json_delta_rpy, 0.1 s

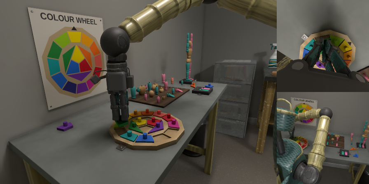R 517 344 79, 0 0 -100, 78 -63 0, 8. Base. Camera 62 571 297, 80 -53 -27, -56 -83 -4

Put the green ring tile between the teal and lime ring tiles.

{"arm": {"position": {"x": 0.3, "y": 1.5, "z": -5.5}, "grip": 0.00}}
